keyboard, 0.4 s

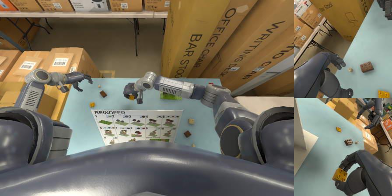R -102 647 293, 0 100 -1, -98 0 20, 26, tips 15 25 124, 23 66 125, 6 66 125, -10 40 59, -21 40 54. L -398 596 350, 0 100 0, -57 0 -82, 60, tips 15 -9 124, 24 -84 126, 6 -84 125, -10 -40 66, -22 -39 59. Base. Head 0 66. Camera 1509, 0 91 40, 100 0 0

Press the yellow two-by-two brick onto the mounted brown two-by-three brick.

R> d53 r37 w12 e16 x15 ring -1 1 0 little 0 1 -2
